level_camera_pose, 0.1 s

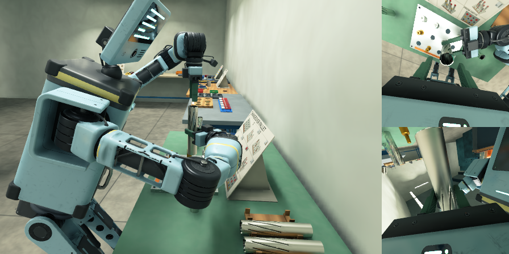R 11 314 972, -59 0 81, -81 0 -59, 41. L 13 173 973, 0 100 1, 14 1 -99, 62. Base. Camera 542, 0 29 96, 100 -2 0
R503578493441500581419500441041 L503543493500600501514501401062 B500500500

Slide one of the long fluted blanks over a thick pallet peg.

R503578493441500581419500441031 L503545493
